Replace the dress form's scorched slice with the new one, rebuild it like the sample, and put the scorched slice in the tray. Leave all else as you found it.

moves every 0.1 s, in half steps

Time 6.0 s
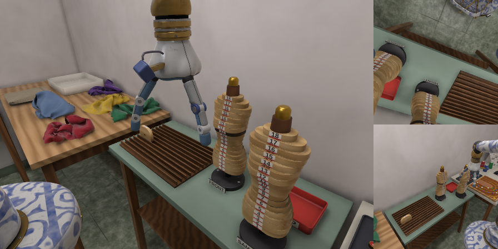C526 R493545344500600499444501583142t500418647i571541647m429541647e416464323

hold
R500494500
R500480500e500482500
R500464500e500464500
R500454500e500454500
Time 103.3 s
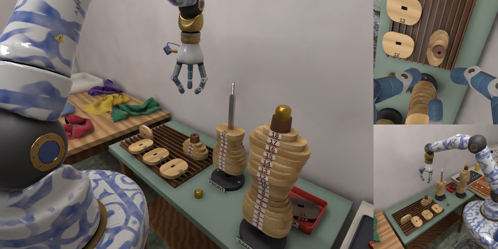C526 R498556431496600509588500547040t500472647i524514647m476514647e459468359

R457576564504484502500
R457576564504484502500
R457574564504486502500
R455576563504486502500
R454578565504484502500
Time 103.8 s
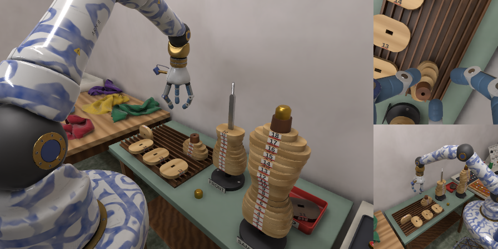C526 R487576448493599510581500559040t500472647i524514647m476514647e460480373

R456576566504484502500
R457574564504484502500
R458570560504486502500
R474544539502492501500
R492516514
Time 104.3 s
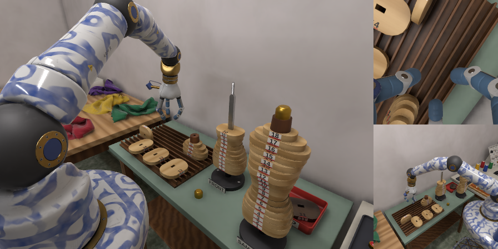C526 R477592462491599510574501567040t500472647i524514647m476514647e459497385

hold
hold
hold
B498504500
B493511500
B488519500
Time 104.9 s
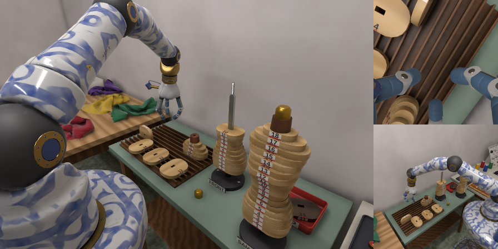C526 R476592462490599510574500567040t500472647i524514647m476514647e457497385

B485525500
B483530500
B481532500
B480533500
B482530500
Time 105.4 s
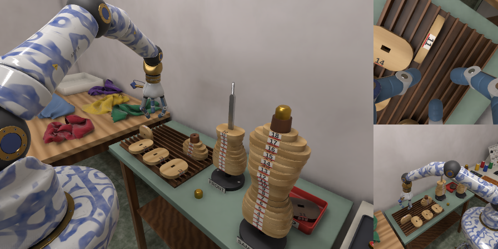C526 R458592468491599510574500567040t500472647i524514647m476514647e440497390

B485526500
B488520500
B492513500
hold
hold
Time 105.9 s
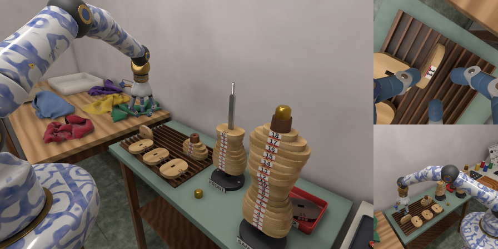C526 R448592471491599510574500567040t500472647i524514647m476514647e430497393

hold
hold
R501504498
R507532494
R511560490
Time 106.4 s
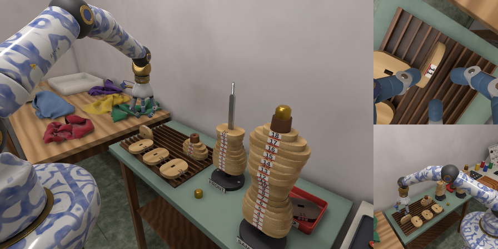C526 R449595470491599510574500567040t500472647i524514647m476514647e431498394

R511570490
R508560492
R503546497
R500534500
R497518501
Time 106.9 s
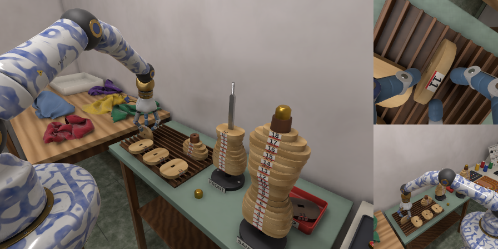C526 R450609469490599510574500567040t500472647i524514647m476514647e433505396

hold
R500500500
Rt500503500i497499500m503499500
Rt500508500i493496500m508496500
Rt500512500i490494500m511494500
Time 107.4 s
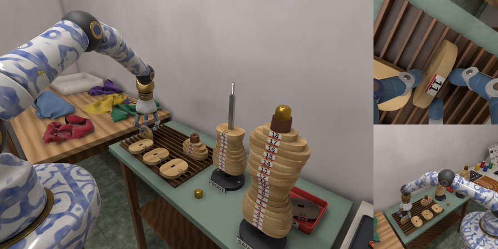C526 R450610469490599510574500567031t500477647i521512647m480512647e433505397

Rt500512500i489494500m511494500
Rt500503499i496498498m504498498
Rt500508496i489493494m511493494
Rt500516491i482488487m518487487
Rt500521488i479486485m522485484
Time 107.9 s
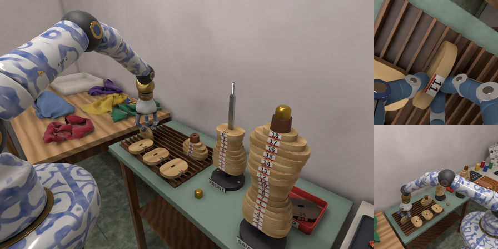C526 R450610469490599510574500567009t500483646i507507642m493507643e433505397

Rt500521488i485487489m515487488
R500500500t500523487i489487492m512487491
Ri490486492m511486491
Rt500522488m511485491
R500500500i490485491m510484490
hold
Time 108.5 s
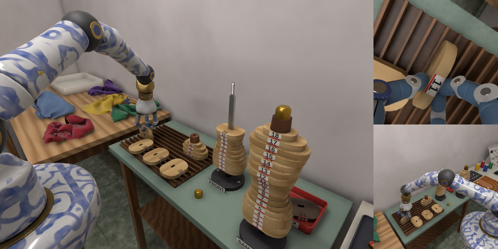C526 R450610469491599510574500567007t500483646i506507643m494507643e433505397

Ri491484491
R501492498
R502454496501500498500i493484491m509484490
R508416492504500495500t500521489i484488488m516487487
R520406480513500486500
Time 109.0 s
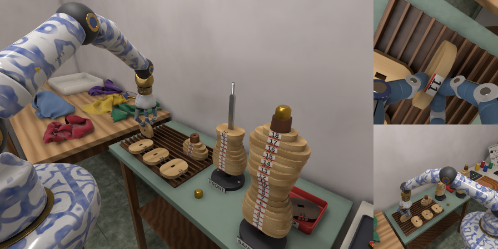C526 R451601468492599512574498567007t500483646i506507643m494507643e432499394

R533422464520500478500
R542434455525498474500
R544440454525498472500
R545444457526498470500
R545444457526498470500
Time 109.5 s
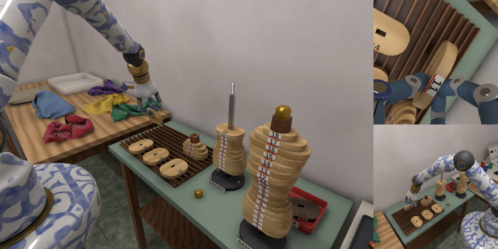C526 R462584459514593533569467564007t500483646i505507643m494507643e426476378

R544444454528498471500
R546444455527500473500
R546446455525500472500
R546446455526500470500
R548444451526500470500
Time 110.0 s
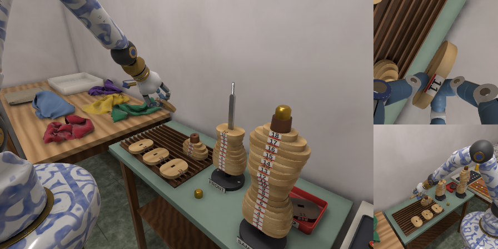C526 R474568447535576555555435553007t500483646i505507643m494507643e422463363

R551444448527500473500i486487488
R552446446528500471500
R553446445526500470500
R554444443526500470500
R555444439528502471500
